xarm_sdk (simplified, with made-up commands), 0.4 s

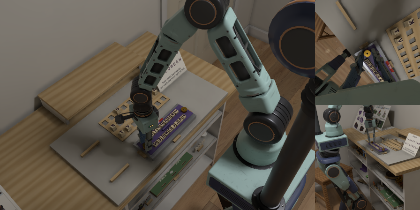R 384 132 72, 0 0 -100, 95 -30 0, 30. Base. Camera -126 626 1095, 44 -49 -76, -76 -65 -2
arm.set_servo_cartesian([383.8, 132.5, 72.3, 179.8, -0.1, 72.3])
arm.set_gripper_position(184)
base.move(0.0, 0.0, 0.0)

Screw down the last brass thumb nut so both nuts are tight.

arm.set_servo_cartesian([382.6, 132.3, 81.2, 179.7, -0.1, 109.2])
arm.set_gripper_position(79)
base.move(-0.1, -0.1, 0.0)
